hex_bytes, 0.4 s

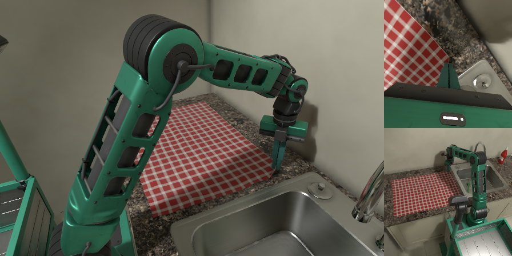R 259 510 596, 0 100 0, 89 0 -46, 2. Camera 1444, -3 51 86, 100 5 0

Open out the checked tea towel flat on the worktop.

8077FD7F8800800800CBE
